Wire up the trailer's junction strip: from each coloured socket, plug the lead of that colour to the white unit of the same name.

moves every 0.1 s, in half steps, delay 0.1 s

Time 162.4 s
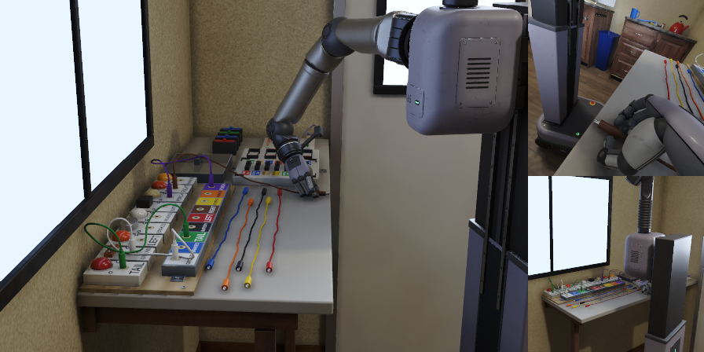C515 R535635680551586495490500400010t514523590i514556592m505537563r492534555e547539682

hold
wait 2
Rt500505500i500495500
hold
hold
Ri501495500
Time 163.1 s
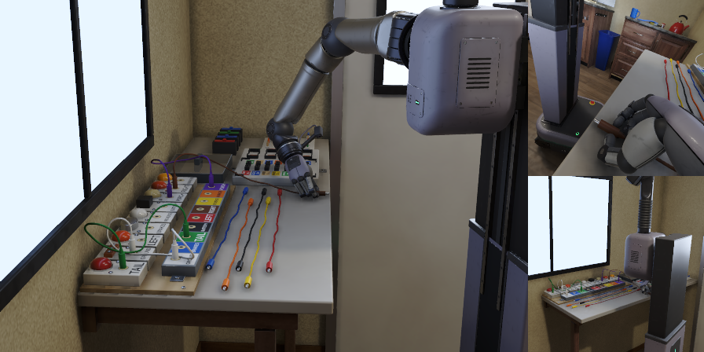C515 R534635679551586495490500400006t515526590i515553591m505536563r492534555e546539682

Ri501495500
Rt500499500
Ri500498499
Rt500505498i501494497m500500498r500500498
Rt501510496i502491495m500500497
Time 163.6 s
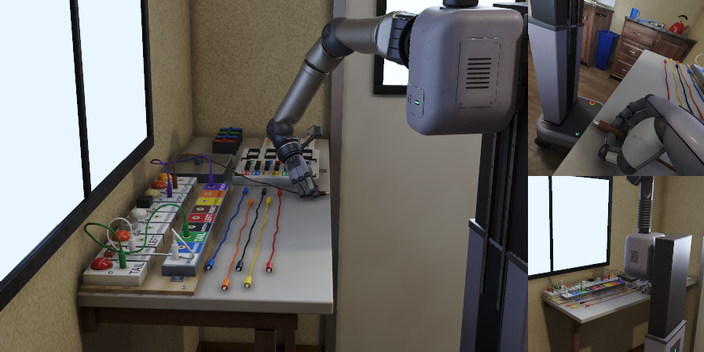C515 R534635679551586495490500400003t515527590i516548591m505536563r492534555e546539682

Rr500500497
Rt500506498i500495498m500500497
Rt500504498i499496498r500500498e491500497
Rt500505498i499495498m500500497r500500498e485496493
R500490500t500506498i500494497r500500498e485490495
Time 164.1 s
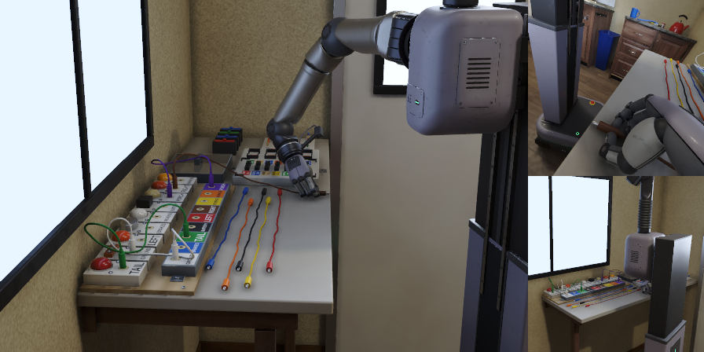C515 R535635680551586495490500400001t515528590i516547591m505537559r492534552e546539682

R500464500t500505498m500500497r500500498
R497436497i501496498r500500498
R495414490504500501500t501505498m500500498r500501498e508416501
R492404485506500502500i501495498m500500498e486398485
R476398477513498506500t501507497i501493497r500501498e465378465
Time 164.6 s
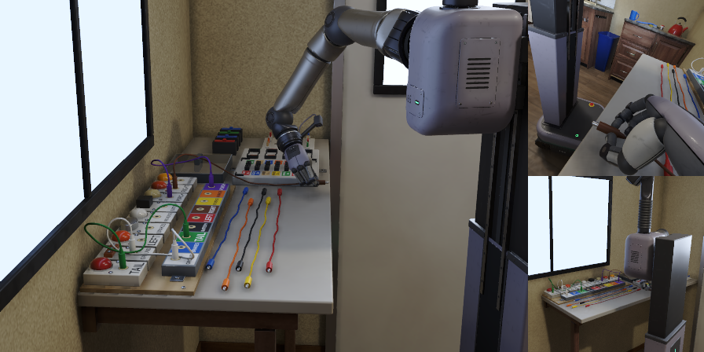C515 R534626679551586495491500400001t514528590i516547591m505537555r492534549e548532683

R452394461523498512500t501508497i501492496m500501498
R427402442535498520500t501509496i501492495r500501499
R403420419547498529500t501510495i501491494
R386440405552498539500t501509496i501492495
R375456395553500550500t501506498i501495498
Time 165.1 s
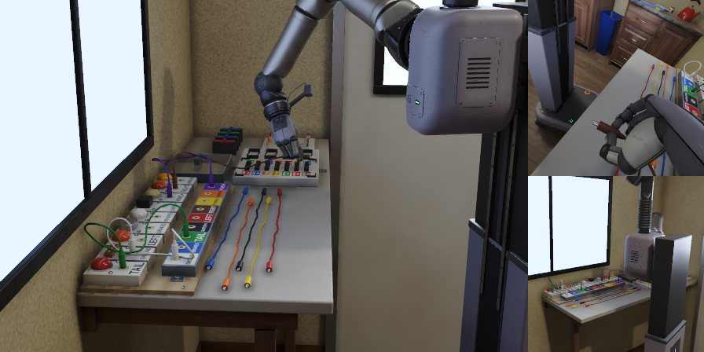C515 R521608670540590514491519402001t514528590i516546591m505538553r492536547e542507673

R375464395548504558500t501507497i501494497
R381470401538508568500t501508496i501493496
R393472409528510575500t502509496i502492495
R405474419519510580500t502510495i502491495
R415476427512510582500t502511495
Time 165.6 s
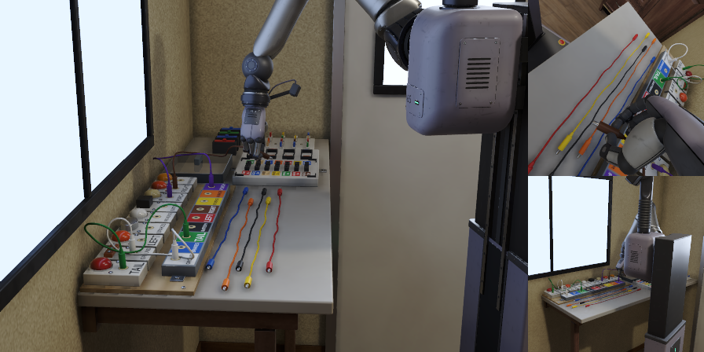C515 R499603653508592538477539411001t514528590i516547591m505538553r492536547e537490657

R421478435507510585500i501491494
R427482440505510584500
R431482443504510583500
R433486443504510583500
R433494443504510583500
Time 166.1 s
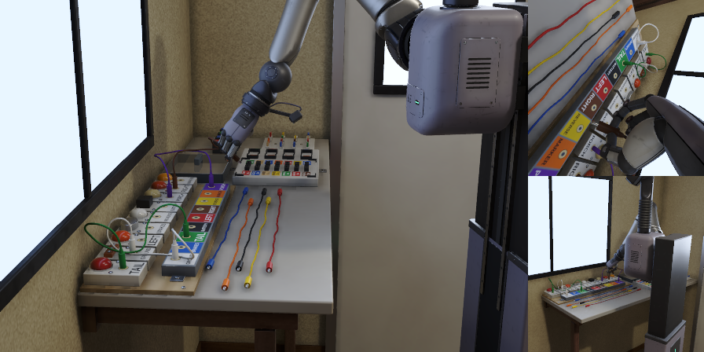C515 R482599640462581545453525415001t514528590i518546591m505538553r492536547e538491658

R434510450505510580500
R439538461504510569500
R451564477503508554500e427636498
R465582490e440624490
R478586501501502517500e455602485
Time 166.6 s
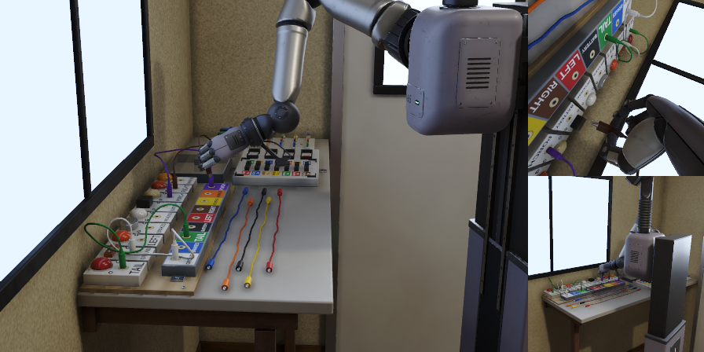C515 R468603631430551550441499419001t514528590i518546591m505538553r492536547e526510661

R488582504e466580482
R492566504t503508496i498493496e477560486
Rt503505498i498496498
R499520502
Ri501497499
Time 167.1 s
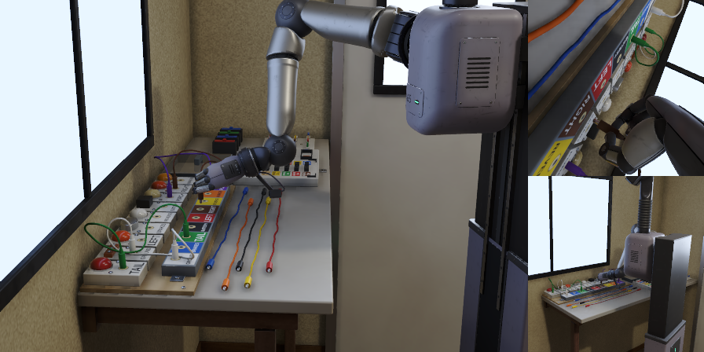C515 R465616632428548550441496419002t516528590i515547591m505538553r492536547e520526658

Ri501496498
hold
hold
hold
R499502497509500497500
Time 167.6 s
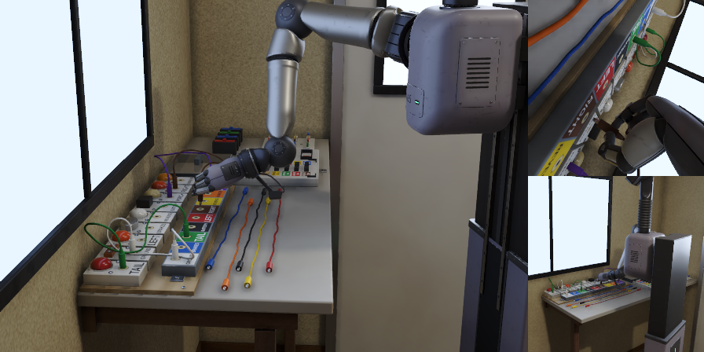C515 R465617632428548550441496419002t516528590i516547592m505538553r492536547e519526658

R498504499517500493500
R498508499517500493500
R498508499
R501510498
R501510498
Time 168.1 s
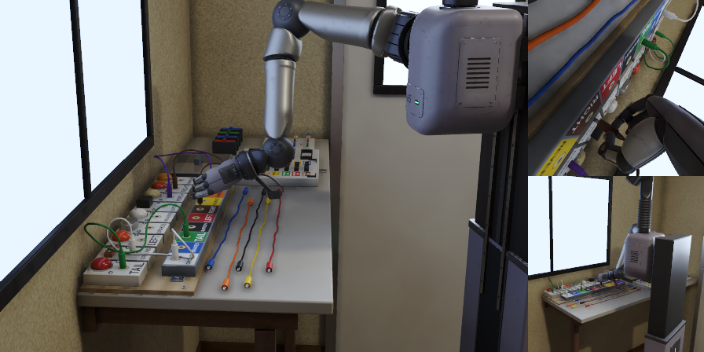C515 R465618632430546554441504419002t516528590i516547592m505538553r492536547e518526656

R501510498499500497500t499505498
R501508498494500494500
R503508499488500485500
R502506501482502479500
R502504501479502476500
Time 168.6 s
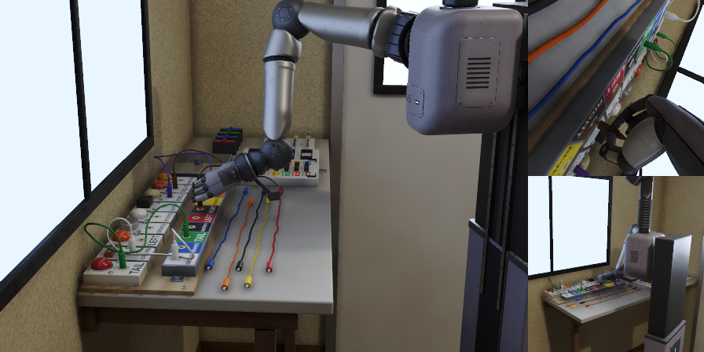C515 R465620632432551552441504419002t515528590i516547592m505538553r492536547e517526655

R502504501477502473500i501494497
Rt502507497i501493496
R502502501489500488500i501492496
Rt502509496i502491495
R503502499499500497500i502490495
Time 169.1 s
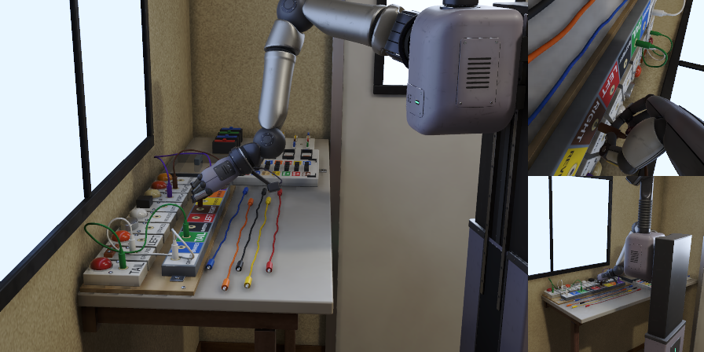C515 R465621632440565546441502419001t515528590i515547592m505538553r492536547e520523658

Rt501511495i502489494
hold
hold
hold
hold
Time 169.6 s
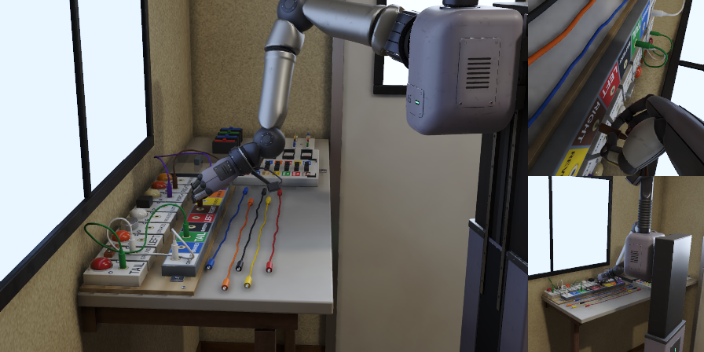C515 R465621632440566546441503419001t514529590i515547592m505538553r492536547e520523659

R502504501495500503500
R503508503492500506500t503517491i504483489m500500501
R505510504489500509500t505524484i506478481
R504512506489500509500i506477481
R505514504491500508500t505524483i506476480
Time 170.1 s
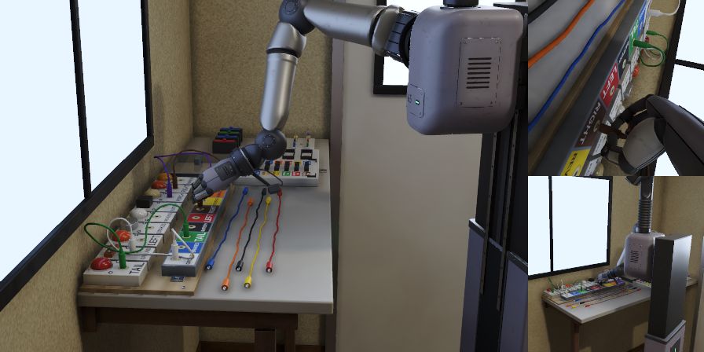C515 R466622632438565543441497419001t513529590i515548592m505538553r492536547e521524660

R503516503492500506500m500500499
R503518503494500504500
R503520503495500503500e508524513
R503516503495500503500e507522511
R503518503495500503500
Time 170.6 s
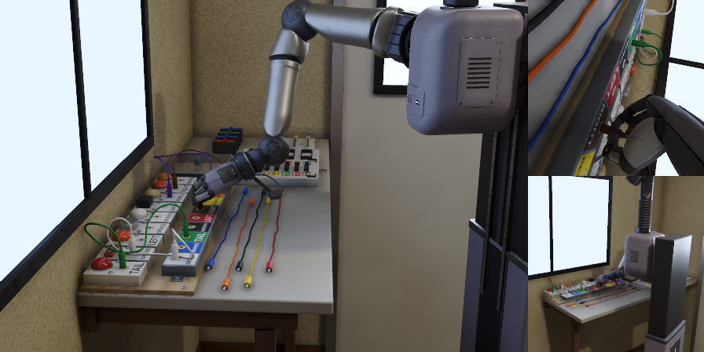C515 R466623632435565540441491420000t512530590i515548593m505538553r492536547e522528663

R503518505495500503500
R503516505498500499500
R501512503504500495500
R500508500510500491500
R500502500512500489500
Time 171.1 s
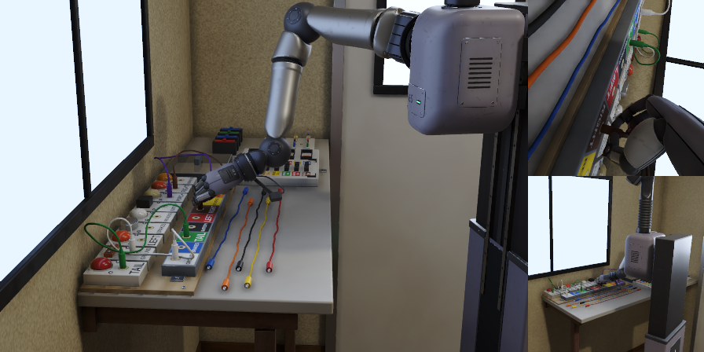C515 R466623632434565539441488420000t511531589i515549593m505538553r492536547e523530664

R500498500512500489500
R500498500
Rt506524483i506474478
hold
hold
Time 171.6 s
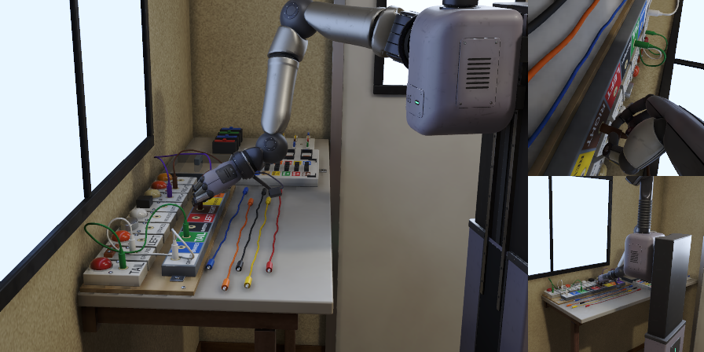C515 R466623632438566542441496420000t512531590i515548593m505538553r492536547e522526662

hold
Rt506522485i506476480m500500501
Rt504512493i503487490m500499504r500499503
Rt502498500i500501497m500498507r500499504
Rt502493501i499507498m500500506r500497506
Rt502491502i499508499m500500504r500498506
Rt501492501i499507500r500499506
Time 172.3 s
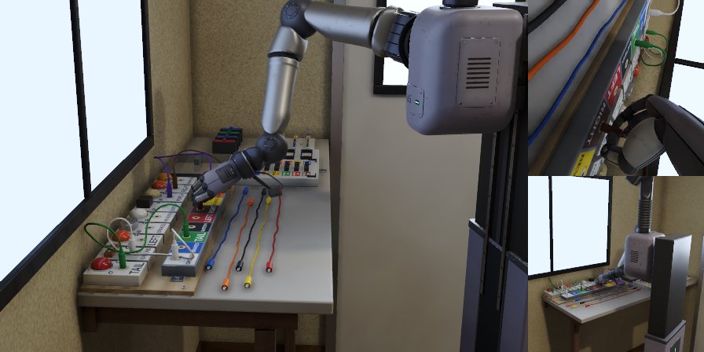C515 R466623633438566543441496420004t514527590i515552591m505536559r492534552e522526662

Rt500497500i499503500m500500502r500501505
Rt500500499i500499500m500500503
Ri500499500
Ri500499500
R507488492
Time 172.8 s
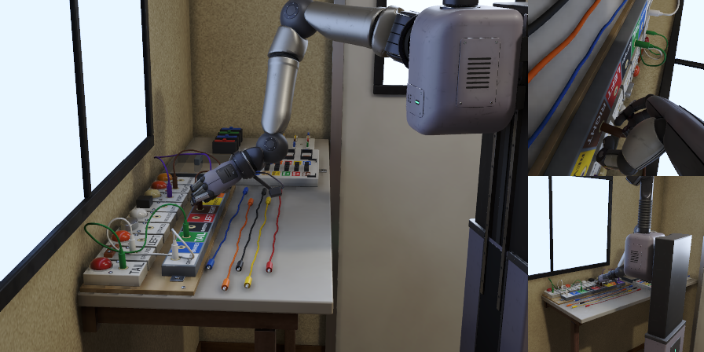C515 R466623633438566543441496420011t515523590i514556591m505536562r492534557e522526662

R518468483
R532436473r499500500
R542406468r500500499
R546394450492504497500r500500498e537422515
R548402427478514490500e530432506
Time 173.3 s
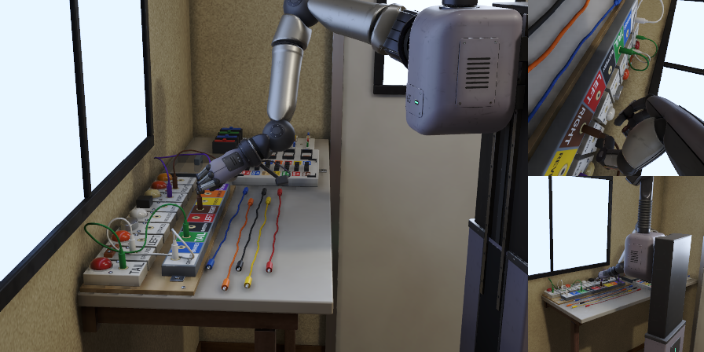C515 R470613629438566542441496419011t515523590i514556591m505536562r491534557e524520663

R545432403462524481500e511462493
R540470389449532475500
R534500381442538472500
R533518378438540471500
R531522376436540470500
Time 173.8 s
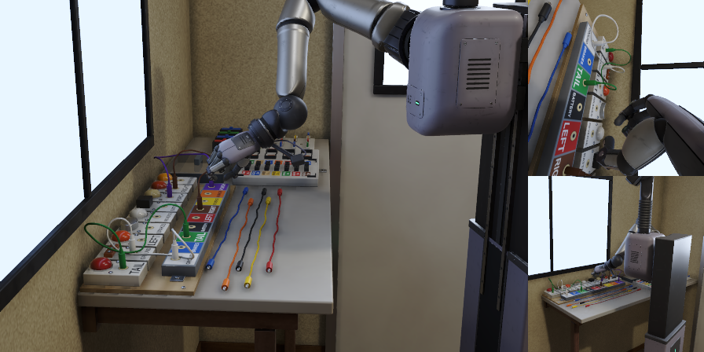C515 R479605610455583531426485434011t515523590i514556591m505536562r492534556e525513661

R531524376434540469500
R531526376434540469500e458560461
R531526376434540469500e462568458
R531526377436540470500e465572459
R533526378436540472500
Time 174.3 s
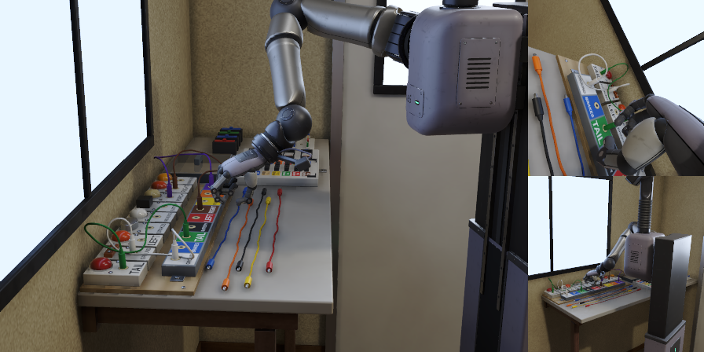C515 R486610585479598501408480465011t515523590i514556591m505536562r492534556e517523653

R533526378436540472500
R533528376436540472500
R532538380438538471500
R529554389443534475500
R522568415455528478500e499598453
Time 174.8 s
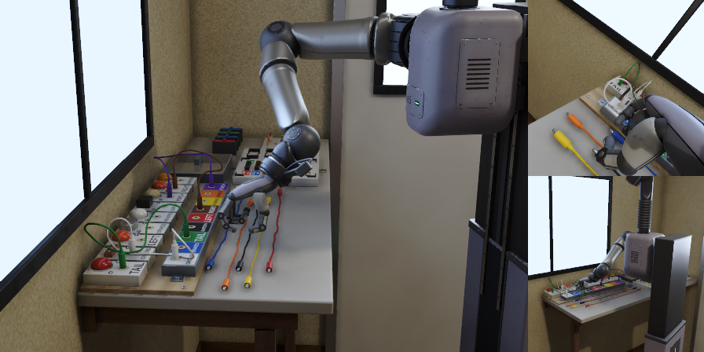C515 R492616561493593463400492498011t515523590i514556591m505536562r492534556e511538643

R514576446e507588467
R509564473485508493500e509564480
R506542489e506534489
hold
hold
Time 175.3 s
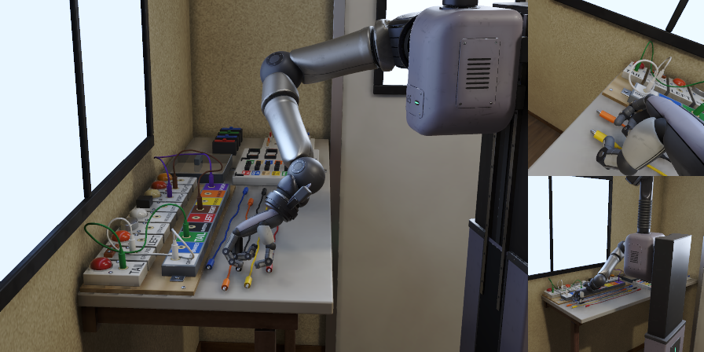C515 R495628551496586449400500508011t515523590i514556591m505536562r492534556e511553636

hold
hold
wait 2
R500514500
R500528500
R502538501
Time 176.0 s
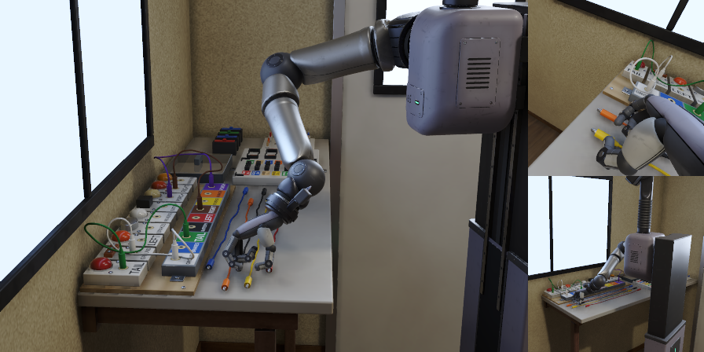C515 R495629551496586449400500508011t515523590i514556591m505536562r492534556e511553636

R503534499
R501526498
R501516498499500502500
hold
hold
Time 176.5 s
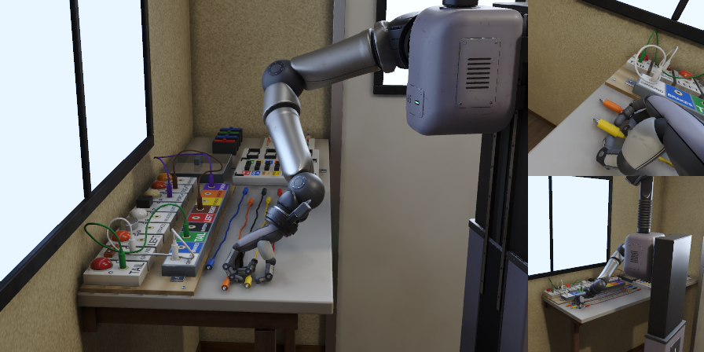C515 R495635551496586449400500508011t515523590i514556591m505536562r492534556e512557634

hold
hold
Rt500505500i501495500
hold
R501502498
Ri500495500
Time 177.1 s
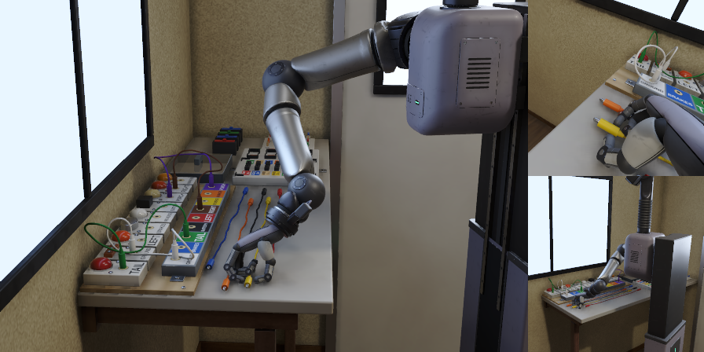C515 R495635551495586449400499508008t515525590i515554591m505536562r492534556e512557634

hold
Rt499497500i500496500
Rt499499499i500498499
Rt500504498i501495497m500500498r500500498
R503502499t501509496i502492495m500500497
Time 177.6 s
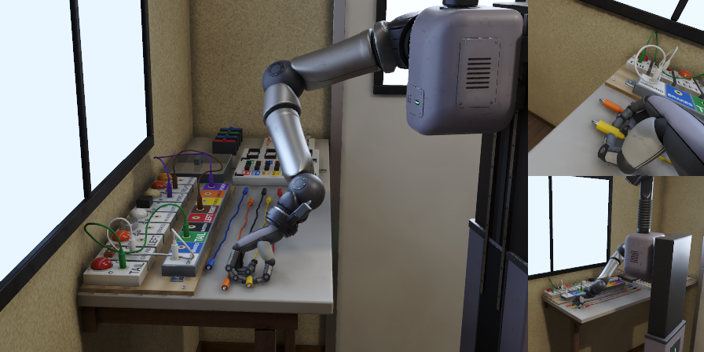C515 R495635551495586449400499508004t515526590i515549591m505536562r492534556e512557634

Rt501510496i502491495r500500497
R500486500t500508497i501493497m500500497
R500460500t500504499i500496499m500500497r500500498
R497426501502500501500t500503499i500497499r500500498
R494394506506498502500m500500497r500500498e489430528
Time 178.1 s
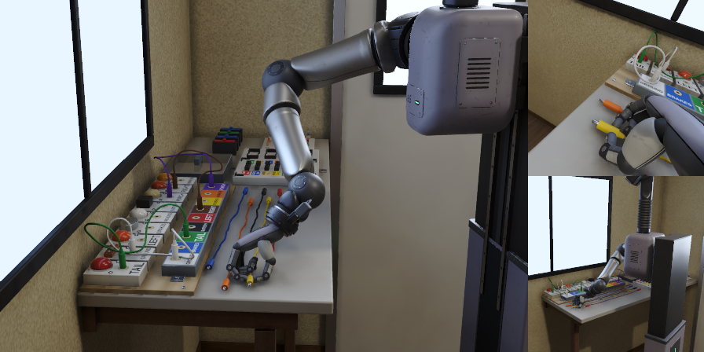C515 R495634551496586449400500508001t515528590i516547591m505536558r492534552e512556635

R484380522516492508500r500500498e489408532
R468380544532486513500t500505499i500496499m500500497r500500498e494394536
R454398567546478520500t500505498i500495498r500500498
R443422582557474524500m500501498r500501498
R435444592565472526500
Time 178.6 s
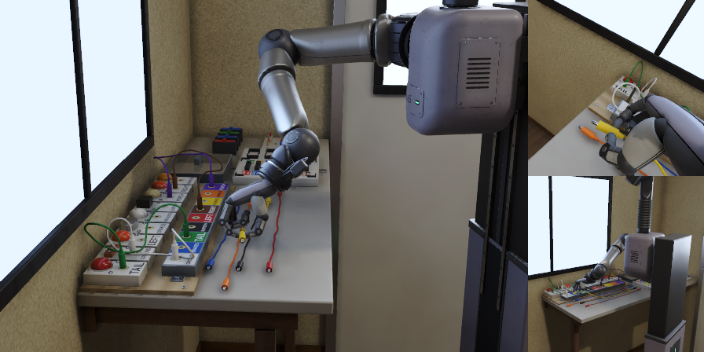C515 R491613557493591460400493502001t515528590i515547592m505536554r492534549e510539640

R432460595569470527500r500501499
R429470597569470527500r500501499e514430515
R430474595568470529500e515442513
R430476595568470529500e514450509
R429476597570470530500e513452504
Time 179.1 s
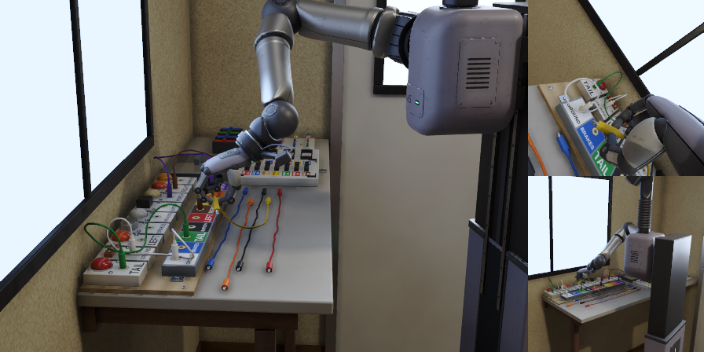C515 R477605577479598499405479476002t514528590i515547591m505537553r492536547e512523644

R431476597570470530500e512456502
R431476597570470530500e512460502
R432476595568470529500e510466501
R432478595569470527500e509472499
R430482595569470527500e505482497
